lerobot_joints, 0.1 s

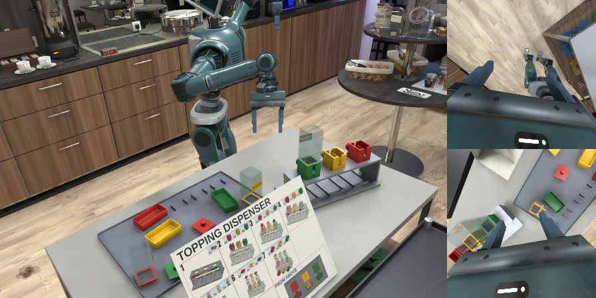R joints 88 98 -70 97 -108 105 79, 315 -634 297, 3 -34 -94, -100 -8 0, 71. L joints 157 64 -117 116 -50 110 -128, 300 291 430, 0 0 -100, 0 -100 0, 110. Torso joints 495. Base. Camera 387 -1670 831, -18 85 -50, 98 17 -6
{"right_j1.pos": 88.2, "right_j2.pos": 98.0, "right_j3.pos": -69.8, "right_j4.pos": 96.6, "right_j5.pos": -108.0, "right_j6.pos": 105.3, "right_j7.pos": 78.7, "right_grip.pos": 64, "left_j1.pos": 157.2, "left_j2.pos": 64.4, "left_j3.pos": -116.7, "left_j4.pos": 115.8, "left_j5.pos": -49.9, "left_j6.pos": 109.7, "left_j7.pos": -128.1, "left_grip.pos": 100, "t1.pos": 494.7, "forward.pos": 0.0, "left.pos": 0.0, "turn_left.pos": 0.0}

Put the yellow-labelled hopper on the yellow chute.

{"right_j1.pos": 85.7, "right_j2.pos": 100.7, "right_j3.pos": -75.8, "right_j4.pos": 97.2, "right_j5.pos": -106.3, "right_j6.pos": 103.1, "right_j7.pos": 97.8, "right_grip.pos": 64, "left_j1.pos": 157.3, "left_j2.pos": 64.0, "left_j3.pos": -116.6, "left_j4.pos": 115.3, "left_j5.pos": -49.6, "left_j6.pos": 110.0, "left_j7.pos": -128.2, "left_grip.pos": 100, "t1.pos": 491.3, "forward.pos": 0.0, "left.pos": -0.1, "turn_left.pos": 0.0}
